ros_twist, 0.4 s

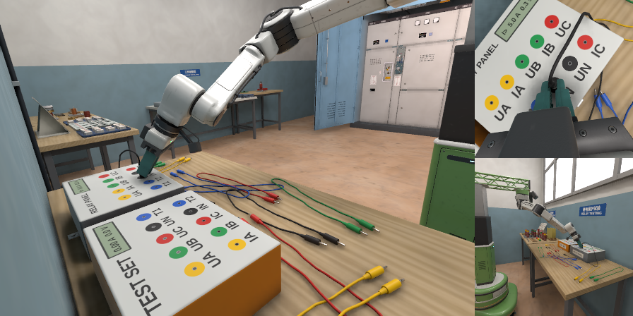R 863 -419 117, 44 -36 -82, -63 -78 0, 11. Base. Camera 999 238 335, -52 -80 -31, -83 56 -6

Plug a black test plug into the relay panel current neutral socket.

twist: {linear: {x: 0.000, y: 0.000, z: -0.001}, angular: {x: 0.00, y: 0.00, z: 0.00}}
gripper: {position: 0.022}
cmd_vel: {linear: {x: 0.000, y: 0.000}, angular: {z: 0.000}}
